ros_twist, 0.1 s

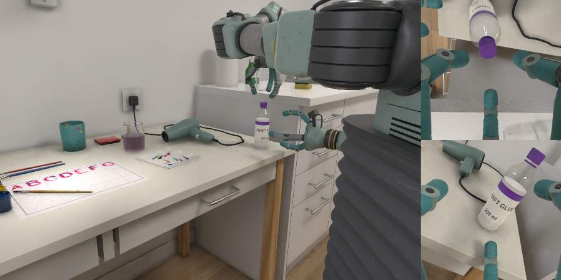R 587 159 80, 63 77 0, 77 -63 0, 101, tips 0 -59 147, 51 30 146, -51 29 146. L 676 204 200, 23 0 -97, 0 100 0, 55, tips 0 36 146, 31 -18 147, -31 -18 147. Camera -363 404 309, 96 -1 -27, -1 -100 1

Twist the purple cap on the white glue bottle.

right_twist: {linear: {x: 0.000, y: 0.000, z: 0.000}, angular: {x: 0.00, y: 0.00, z: 0.00}}
right_gripper: {position: 0.102}
right_thumb: {thumb_x: 0.000, thumb_y: 0.000, thumb_z: 0.000}
right_index: {index_x: 0.000, index_y: 0.000, index_z: 0.000}
right_middle: {middle_x: 0.000, middle_y: 0.000, middle_z: 0.000}
left_twist: {linear: {x: 0.000, y: 0.000, z: 0.000}, angular: {x: 0.00, y: 0.00, z: 0.00}}
left_gripper: {position: 0.055}
left_thumb: {thumb_x: 0.000, thumb_y: 0.000, thumb_z: 0.000}
left_index: {index_x: 0.000, index_y: 0.000, index_z: 0.000}
left_middle: {middle_x: 0.000, middle_y: 0.000, middle_z: 0.000}
